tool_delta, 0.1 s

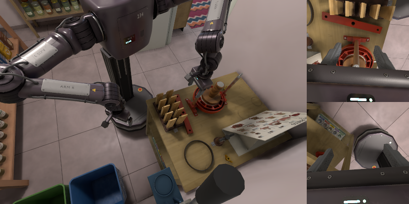R -132 741 287, 0 100 0, -93 0 36, 110. L 253 601 413, 0 100 1, -38 -1 93, 70. Base. Camera 1618, 6 87 48, 100 -6 0

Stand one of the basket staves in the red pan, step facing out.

R500500500500500500500 L506492505500500500460 B500500500
